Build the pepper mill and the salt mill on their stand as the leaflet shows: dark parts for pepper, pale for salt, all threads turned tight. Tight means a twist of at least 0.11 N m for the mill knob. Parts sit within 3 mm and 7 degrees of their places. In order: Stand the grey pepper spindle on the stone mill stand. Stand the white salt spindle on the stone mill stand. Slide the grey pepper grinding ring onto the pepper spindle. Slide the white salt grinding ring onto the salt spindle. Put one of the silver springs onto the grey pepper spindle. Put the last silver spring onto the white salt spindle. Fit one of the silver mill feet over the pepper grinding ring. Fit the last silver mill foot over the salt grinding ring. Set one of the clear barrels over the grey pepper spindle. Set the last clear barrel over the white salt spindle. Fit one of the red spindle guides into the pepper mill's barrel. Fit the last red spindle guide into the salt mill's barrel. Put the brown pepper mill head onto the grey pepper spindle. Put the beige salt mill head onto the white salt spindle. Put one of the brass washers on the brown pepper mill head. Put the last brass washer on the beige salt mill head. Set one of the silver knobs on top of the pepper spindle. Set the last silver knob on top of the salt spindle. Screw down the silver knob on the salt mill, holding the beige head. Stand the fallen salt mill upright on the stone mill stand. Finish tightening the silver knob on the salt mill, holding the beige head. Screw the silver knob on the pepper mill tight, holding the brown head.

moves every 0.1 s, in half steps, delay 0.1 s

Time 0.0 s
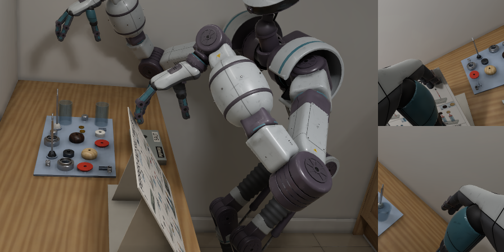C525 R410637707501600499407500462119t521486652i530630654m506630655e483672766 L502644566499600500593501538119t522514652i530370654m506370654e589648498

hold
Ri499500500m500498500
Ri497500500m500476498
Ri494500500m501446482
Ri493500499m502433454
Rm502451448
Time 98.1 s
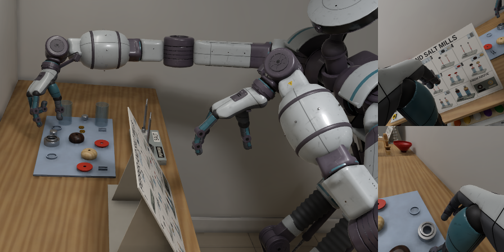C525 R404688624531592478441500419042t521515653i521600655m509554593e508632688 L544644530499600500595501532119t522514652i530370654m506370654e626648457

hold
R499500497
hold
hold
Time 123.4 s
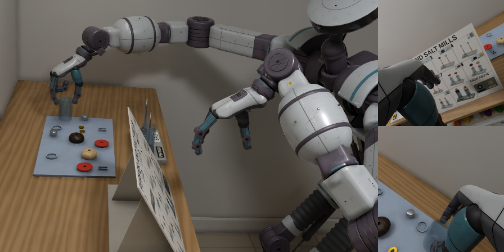C525 R411682658508598481408500461027t522525653i522591655m509554586e528623738 L543645530500600500595500532119t522514652i530370654m506370654e626648457

R584424493500498500500e541472552
R598440491500494500500m500500496e549480558
R602442489e547480553
R607454487499492497500e550486552
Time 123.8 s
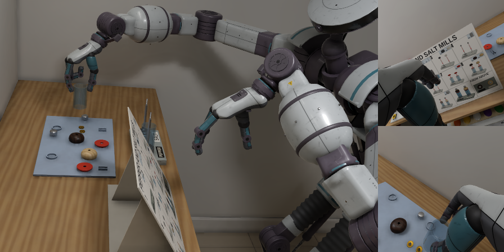C525 R423668656508598481408500461027t521525653i522591655m509554582e536617748 L544644530499600500595500532119t522514652i530370654m506370654e627647457

R607452487499492497500m500502499
R611460489499492497500
R609458488499492497500
R609458488499492497500
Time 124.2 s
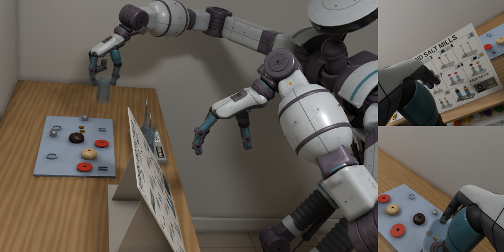C525 R447657654508598481410499456028t521525653i522591655m509556579e546615758 L543644530499600500595500532119t522514652i530370654m506370654e626648457

R607460487501492498500
R602462489501492498500e540488531
R593466489
R573470492499496497500
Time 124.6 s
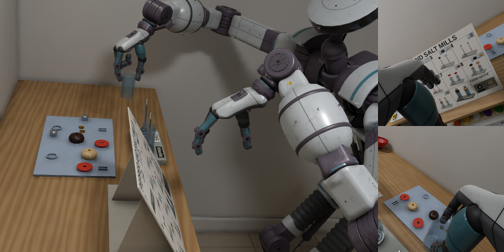C525 R466650652509598482412499452028t521525653i522591655m509556579e555613766 L544644530499600500595501532119t522514652i530370654m506370654e626648457

R553480493499496497500
R526490497
hold
hold
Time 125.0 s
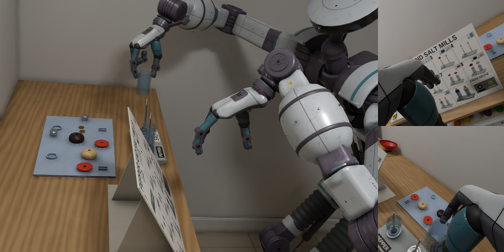C525 R480645650509598482414499450028t521525653i522591655m509556579e560613769 L544644530499600500595501532119t522514652i530370654m506370654e626648457

hold
hold
R505500494
R510500485
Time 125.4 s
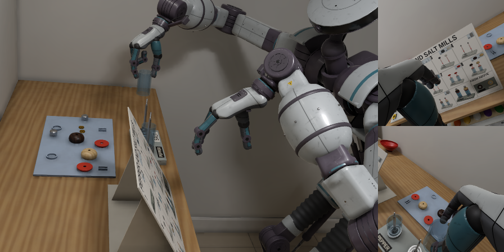C525 R480645650510598482414500449028t521525653i522591655m509556579e559613769 L543644530499600500595501532119t522514652i530370654m506370654e626648457

R515500474
R517500471
R518502473
R513502482
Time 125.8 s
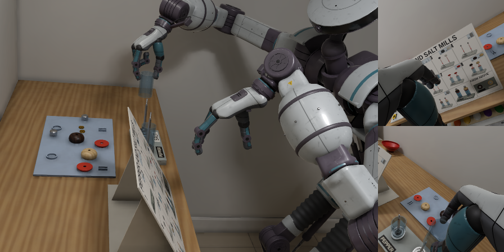C525 R483645646510598482414500449028t521525653i522591655m509556579e557612767 L544644530499600500595501532119t522514652i530370654m506370654e626648457

R507504490
R502508496
R500512500
R500514500
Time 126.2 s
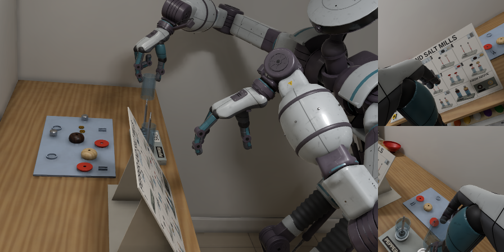C525 R484646643510598482414500449028t521525653i522591655m509556579e556613767 L544644530499600500595501532119t522514652i530370654m506370654e626648457

R500518500
R500524500
R500532500
R500538500
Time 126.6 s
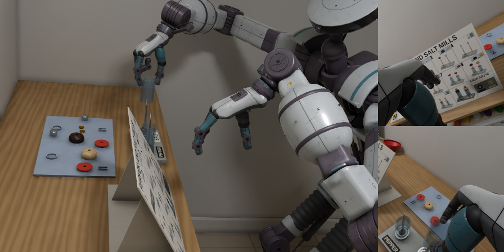C525 R484649643510598482414500449028t521525653i522591655m509556579e557613767 L544644530499600500595501532119t522514652i530370654m506370654e626648457

R500548500
R500560500e504506502
R500572500
R500574500t502509499
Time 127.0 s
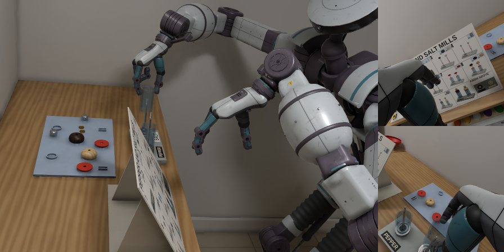C525 R485659643511598482414500449028t521525653i522591655m509556579e557615767 L544644530499600500595501532119t522514652i530370654m506370654e626648457

R502570501
R500560500
R500546500
R500534500
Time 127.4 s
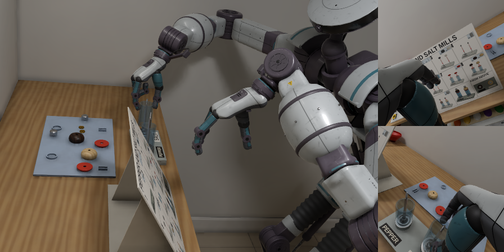C525 R485673643511598482414500449028t522525653i522591655m509556579e558618768 L543644530499600500595501532119t522514652i530370654m506370654e626648457

R500520500
R500514500
R500510500
R500510500
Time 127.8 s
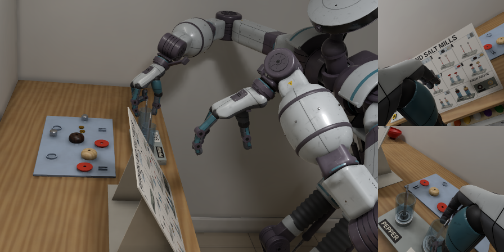C525 R485678643510598482414500449028t522525653i522591655m509556579e558619768 L544644530499600500595501532119t522514652i530370654m506370654e626648457

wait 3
R500502500t500507499i501493499
Rt500502500i500498500
Rt500499500i500501500
hold
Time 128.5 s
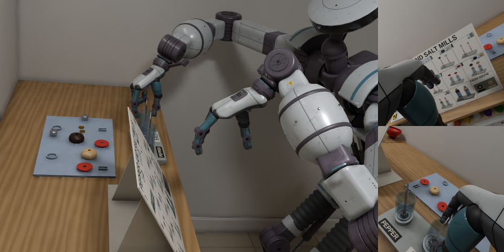C525 R485679643510598482414500449029t522524653i522591655m509556579e558620768 L544644530499600500595501532119t522514652i530370654m506370654e626648457

Rt500499500i500501500
Rt500499500
Rt500497500i499503500
Rt500494500i500507500m500499504
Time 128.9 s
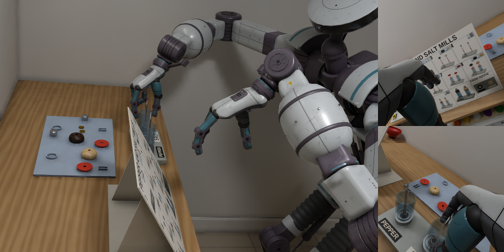C525 R485680643510598482414500449031t522523653i522593655m509556579e558620768 L544644530499600500595501532119t522514652i530370654m506370654e626648457

Ri500505500m500500507
Rt500497500m500500507
Rm500500507
Rm500499506
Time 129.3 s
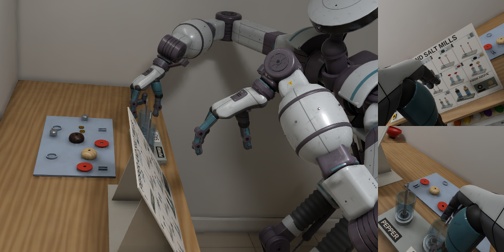C525 R485680643510598482414500449039t522518653i521598655m509556586e558620768 L544644530499600500595501532119t522514652i530370654m506370654e626648457

R500496500m500499505
R500484500m500499503
R500466500
R498442499m500500501
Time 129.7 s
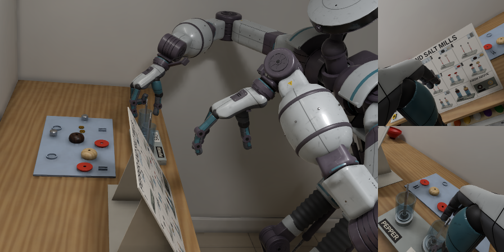C525 R485678643510598482414500449038t522517653i521598655m509554592e558620768 L543644530499600500595501532119t522514652i530370654m506370654e626648457

R495426497e495478497
R485422495
R474428489
R469448486
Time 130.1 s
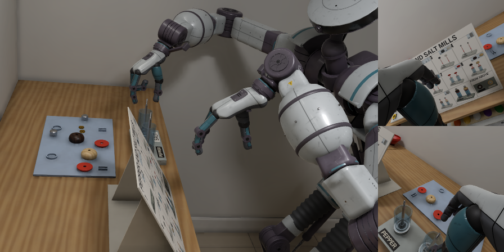C525 R483663642510598482414500449038t522517653i521598655m509554593e557616767 L544644530499600500595501532119t522514652i530370654m506370654e626648457

R469468486
R479488492
R493496496
hold
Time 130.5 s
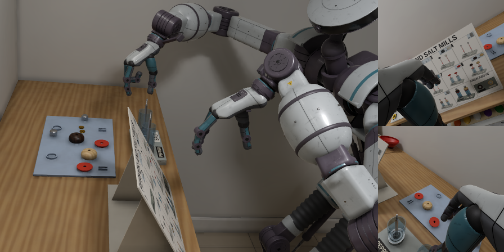C525 R477658640511598482414500449038t522517653i521598655m509554593e552615764 L543644530499600500595501532119t522514652i530370654m506370654e626648457

hold
Rt500499500i500502500
Rt499493501i499509501
Rt499482501i499520501
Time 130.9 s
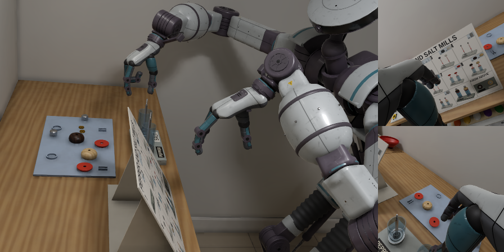C525 R478657640510598482414500449039t522517654i521599655m509554593e552615764 L544644530499600500595501532119t522514652i530370654m506370654e626648457

Rt500475499i500526498
Rt500476497i501521496
Ri501511497
hold
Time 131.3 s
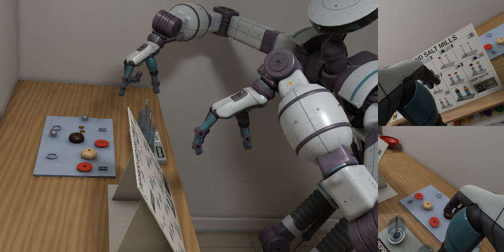C525 R478657640510598482414500449080t521490653i521627653m509554593e552615764 L544644530499600500595501532119t522514652i530370654m506370654e626648457

hold
hold
R479504494502498501500t500508502i500491502
R456508489504496502500t500512502i500487502
R430518478505490503500t500514501i500486501
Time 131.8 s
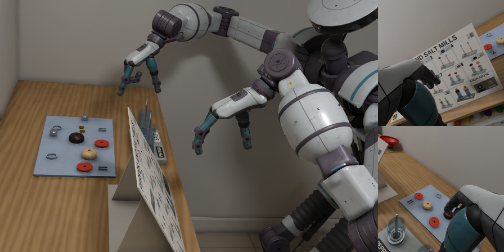C525 R477658640510598483414500449083t521487652i521627653m509554593e552615763 L544644530499600500595501532119t522514652i530370654m506370654e626648457

R415528473508488506500t500512500i500488500e446498452
R411542473509484509500t500510500i500495500
R417552474511484510500t500504500i500495500
R432570479511484510500t500505500i500496500
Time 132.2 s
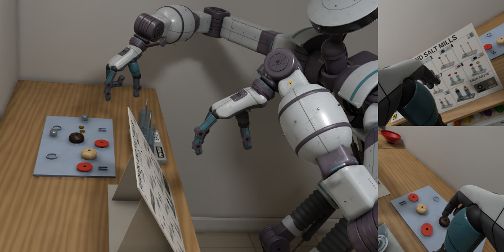C525 R461663636508599488418500442058t521504653i521611654m509554593e541615754 L543644530499600500595501532119t522514652i530370654m506370654e626648457

R444582483512484511500i500496500
R461594489511484510500t501500500i500499500e473522469
R474592489509486509500t501500500i500499500e482522478
R487578494505490507500t500501500i500501500e492520489
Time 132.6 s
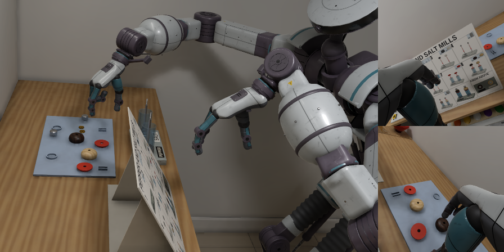C525 R449679632504600497426501433052t521508653i521607655m509554593e533619745 L544644530499600500595501532119t522514652i530370654m506370654e626648457

R496558498504494506500i500501500
R499530502i500501500
R500510500i500499500
Ri500499500
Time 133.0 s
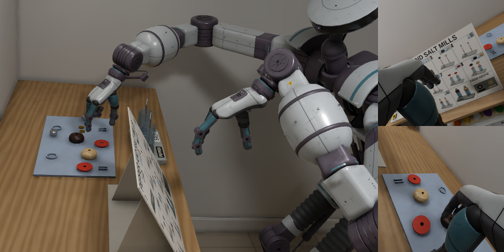C525 R447691632500600500429500429052t521509653i521608655m509554593e532623743 L543644530499600500595501532119t522514652i530370654m506370654e626648457

hold
hold
R505512485t500503500i500496499
R511528470t500505497i500493493
R513544457t501509490i501492490
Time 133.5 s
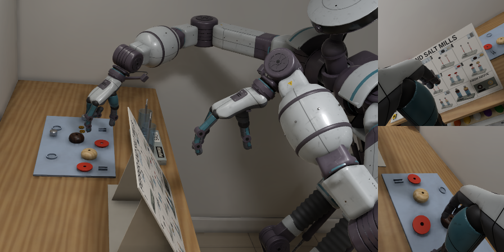C525 R447692631500600500429500430051t521509653i521606654m509554593e531623743 L544644530499600500595501532119t522514652i530370654m506370654e626648457

R512550459t502509487
R509550469t500502495i501497492
R505544480t500501496i501498495e488510483
R502528492t501504492i501498495e495502493
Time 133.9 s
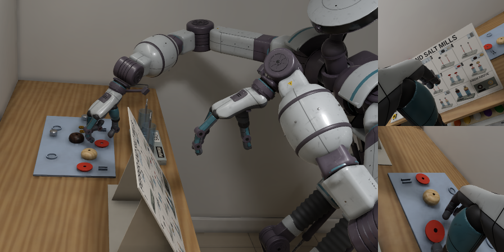C525 R450701623500600500429500429036t523519642i523597644m509554593e528627738 L543644530499600500595501532119t522514652i530370654m506370654e626648457

Rt500502496i500500499e497500496
Rt501501498
Rt500499501
hold
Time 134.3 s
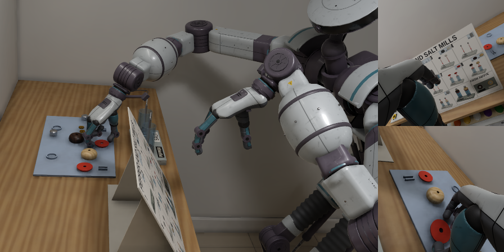C525 R450705622500600500429500429034t523521638i523596640m509554593e527628737 L544644530499600500595501532119t522514652i530370654m506370654e626648457

Rt501503495i501496495
Rt501507495i502493495
Rt501509496i502490496
Rt500502501i500501500
Rt500500499i500499499m500500498
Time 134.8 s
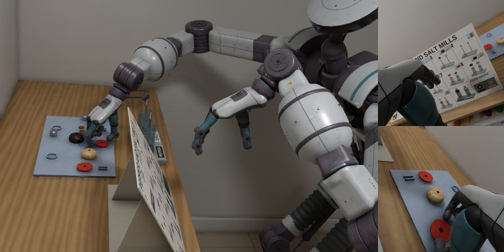C525 R450705622500600500429500429025t524527634i525589635m509554593e527628737 L544644530499600500595501532119t522514652i530370654m506370654e626648457

Rt500502498i500498498m500499496
R500494500i500496499
R500482500t500504499i500495499m500500496
R506460501i501495499m500500496
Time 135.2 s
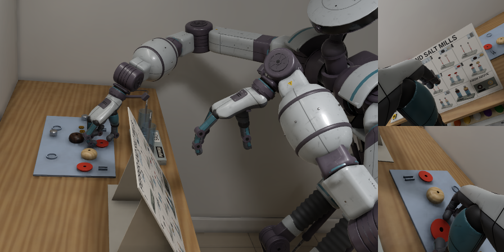C525 R450704622500600500429500429025t524527633i525590635m509554589e527628737 L544644530499600500595501532119t522514652i530370654m506370654e626648457

R515438501m500500496
R530420499m500500496
R546412498m500500496e515466523
R562414498e520464528
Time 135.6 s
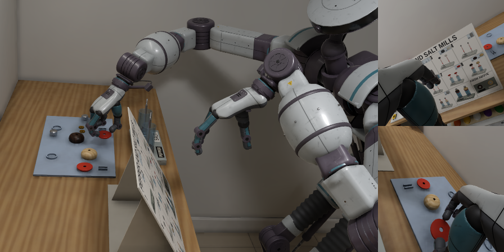C525 R453693622500600500429499429025t524526634i525590635m509554584e529624740 L543644530499600500595501532119t522514652i530370654m506370654e626648457

R572418496501502498500m500500497e519466525
R579426495501504498500e520472526
R582430497501506498500m500501498
R580436498501506498500
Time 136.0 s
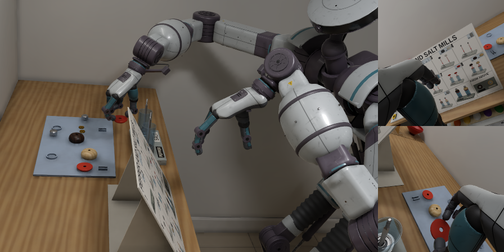C525 R467677621500600500428499430025t524526634i525589635m509554581e533618745 L544644530499600500595500532119t522514652i530370654m506370654e626648457

R573444497501504498500
R562454497501502498500m500501499
R547464497501502498500
R530476497
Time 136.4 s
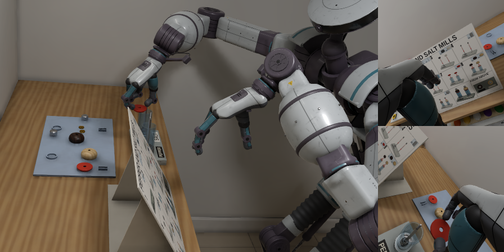C525 R481665621499600500426500433026t524526634i525589635m509555579e536614749 L544644530499600500595501532119t522514652i530370654m506370654e627648457

hold
hold
hold
hold
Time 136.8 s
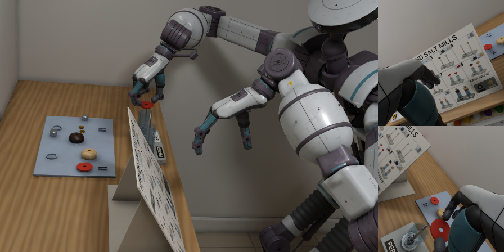C525 R485662621500600500426500433026t524526634i525589635m509556579e537613749 L544644530499600500595501532119t522514652i530370654m506370654e627648457

R505500494
R511500488e493494492
R517500479e490490488
R520502474
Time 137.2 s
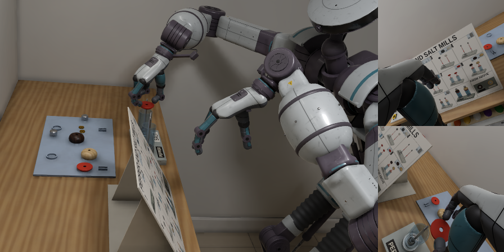C525 R486662619500600500426500433026t524526634i525589635m509556579e536613749 L544644530499600500595501532119t522514652i530370654m506370654e626648457

R519498476
R514506485
R506502492
R502506496
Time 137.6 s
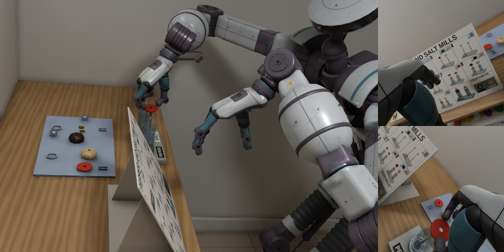C525 R490662615500600500426500433026t524526634i525589635m509556579e534612746 L544644530499600500595501532119t522514652i530370654m506370654e626648457

R500512500
R500516500
R500520500
R500524500
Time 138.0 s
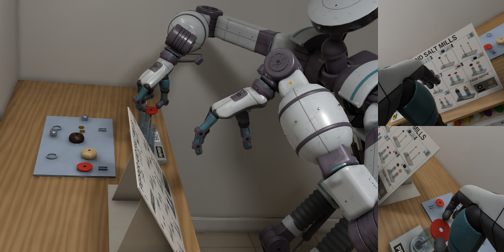C525 R490664615500600500426500433026t524526634i525589635m509556579e534613746 L544644530499600500595501532119t522514652i530370654m506370654e626648457

R500532500
R500536500
R500538500
R500534500
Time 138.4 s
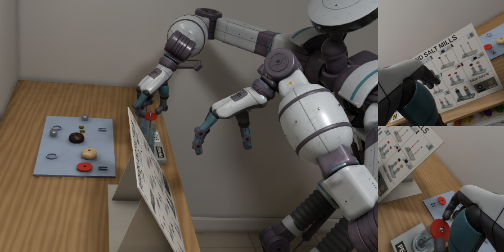C525 R490670615500600500426500433026t524526634i525589635m509556579e534616746 L544644530499600500595501532119t522514652i530370654m506370654e626648457

R500526500
R501520498e498502499
R501514498e498498499
R500510500
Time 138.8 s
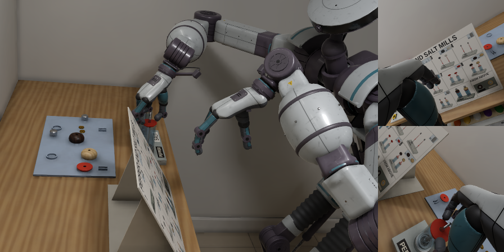C525 R490676615500600500426500433026t524526634i525589635m509556579e534618746 L544644530499600500595501532119t522514652i530370654m506370654e626648457

R498504499
R500504500
R500502500
hold
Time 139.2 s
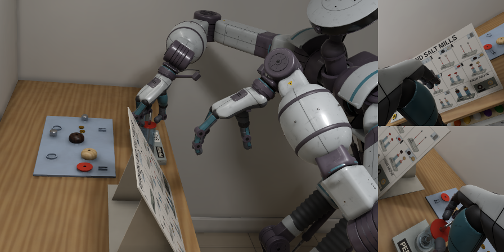C525 R490677614500600500426500433026t524526634i525589635m509556579e533618746 L544644530499600500595501532119t522514652i530370654m506370654e626648457

hold
Rt501502499i500498499
Rt500501500i500500501
Rt500499500i500501500
Ri500501500
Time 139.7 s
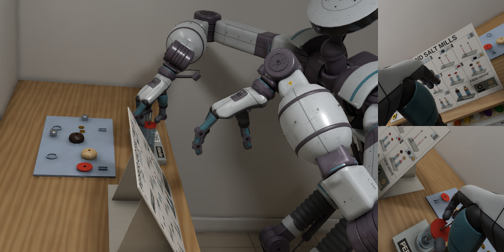C525 R490678615500600500426500433026t524526634i525590635m509556579e534618746 L544644530499600500595501532119t522514652i530370654m506370654e626648457

Rt500498500i500502500
Rt500498500i500502500
Rt498496504i498505505m500499506
Rm500498509
Rm500498509
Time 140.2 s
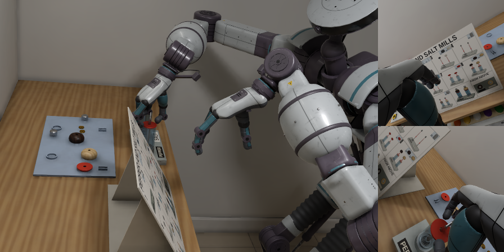C525 R490678615500600500426500433032t523523636i524594638m509555582e534618746 L544644530499600500595501532119t522514652i530370654m506370654e626648457

Rt499499502m500500507
R500488500m500501505
R498468499t501500501
R489444495t501500500m500500502
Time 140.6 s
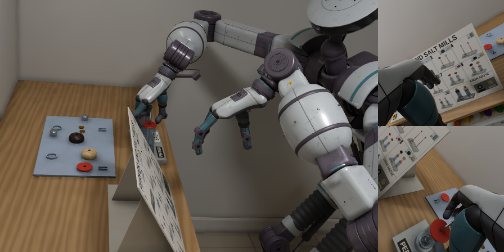C525 R490676615500600500426500433034t522521639i523596640m509554591e534618746 L543644530499600500595501532119t522514652i530370654m506370654e626648457

R474428485
R451436473e474474467
R426466460500498500500e465478453
R412504453
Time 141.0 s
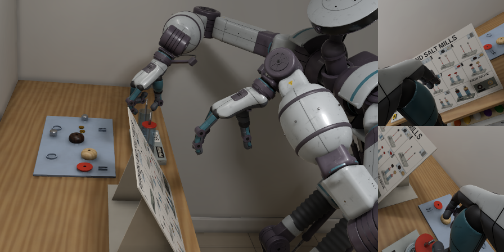C525 R483664611500600500426500433034t523521639i523596640m509554592e531614743 L544644530499600500595501532119t522514652i530370654m506370654e626648457

R408528451500496500500
R412548453500496500500
R412552456499494502500e464522442
R414556457e468522444
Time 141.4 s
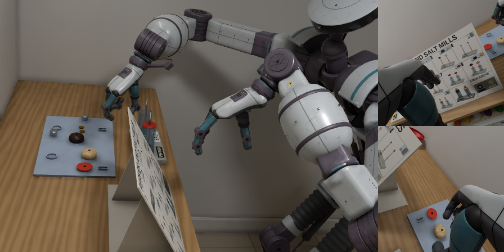C525 R465669601501600500428501431034t523521638i523596640m509554592e523615730 L543644530499600500595501532119t522514652i530370654m506370654e627648457

R417558456498496504500e468524439
R421562458499496502500e471528438
R426568460499496502500e474532440
R437564469499496502500e480530450
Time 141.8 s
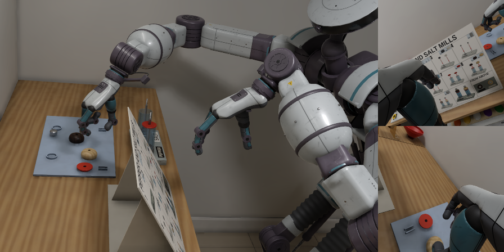C525 R451680594501600500430501429034t523521638i523596640m509554592e516619718 L544644530499600500595501532119t522514652i530370654m506370654e626648457

R459558479
R478540491
hold
R500506500
